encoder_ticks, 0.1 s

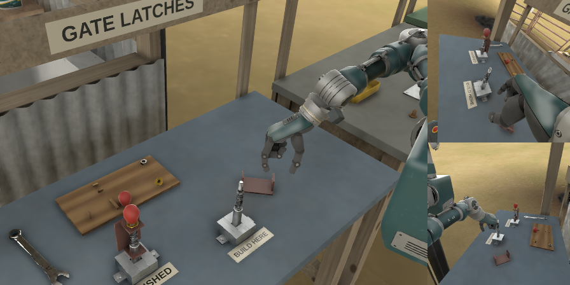R joints 88 69 -93 143 65 -52 55, 366 -68 168, -12 22 -97, 85 52 1, 29, tips 15 16 124, 15 77 126, 7 44 74, -10 40 66, -21 40 59. Torso joints 726. Base. Camera 102 683 837, 41 -68 -61, -84 -55 5
3046,2832,986,3674,2790,1456,2670,29,15,16,124,15,77,126,7,44,74,-10,40,66,-21,40,59,726,0,0,2048

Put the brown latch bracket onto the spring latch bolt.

3026,2838,988,3686,2725,1435,2770,29,16,16,124,15,77,126,7,44,74,-10,40,66,-21,40,59,726,0,0,2048
